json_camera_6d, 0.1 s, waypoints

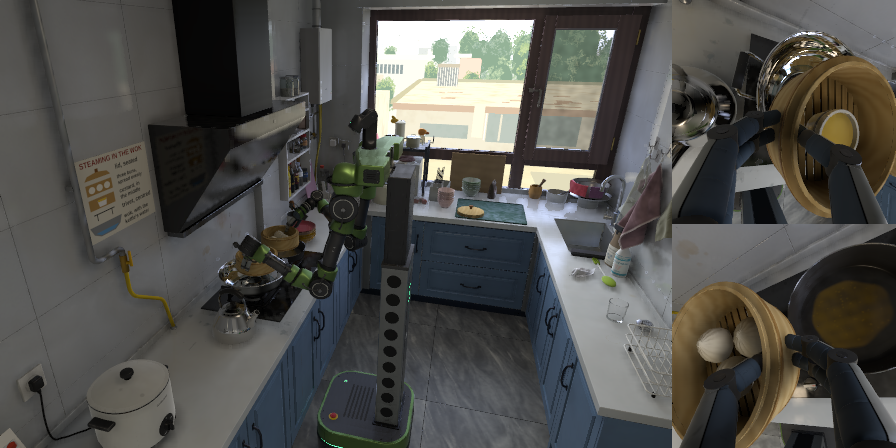R -266 32 2478, -60 78 19, 33 2 94, 6, tips 0 -12 144, 12 8 146, -12 14 145. L -411 189 2080, -30 64 70, 25 -66 71, 6, tips 0 10 144, 12 -11 146, -12 -15 146. Base. Camera 1437, 0 -92 -38
{"right": {"position": [-0.266, 0.032, 2.478], "rotation": [-0.730, -0.630, 0.264, 0.328, 0.017, 0.945], "gripper": 0.006, "thumb": [0.000, -0.012, 0.144], "index": [0.012, 0.008, 0.146], "middle": [-0.012, 0.014, 0.145]}, "left": {"position": [-0.411, 0.189, 2.080], "rotation": [-0.921, -0.387, -0.039, 0.248, -0.661, 0.709], "gripper": 0.006, "thumb": [0.000, 0.010, 0.144], "index": [0.012, -0.011, 0.146], "middle": [-0.012, -0.015, 0.146]}, "base": [0.000, 0.000, 0.000]}

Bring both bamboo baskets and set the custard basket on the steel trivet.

{"right": {"position": [-0.266, 0.031, 2.478], "rotation": [-0.729, -0.629, 0.271, 0.328, 0.026, 0.944], "gripper": 0.000, "thumb": [0.000, 0.016, 0.127], "index": [0.012, -0.012, 0.136], "middle": [-0.012, -0.009, 0.134]}, "left": {"position": [-0.433, 0.187, 2.125], "rotation": [-0.920, -0.390, -0.035, 0.253, -0.662, 0.705], "gripper": 0.000, "thumb": [0.000, -0.018, 0.127], "index": [0.012, 0.015, 0.132], "middle": [-0.012, 0.007, 0.135]}, "base": [-0.001, -0.001, 0.000]}
